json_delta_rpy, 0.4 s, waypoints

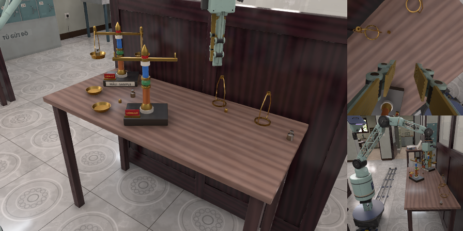R 862 -369 1045, 1 -3 -100, -87 -49 1, 44. Base. Camera -106 -638 1365, 79 35 -50, 42 -91 2

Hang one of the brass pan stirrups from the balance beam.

{"arm": {"position": {"x": 41.0, "y": -80.2, "z": -34.7}, "rotation": {"roll": -2.2, "pitch": -1.7, "yaw": 17.5}}, "base": {"forward": -0.1, "left": -0.1, "turn_left": 0.0}}
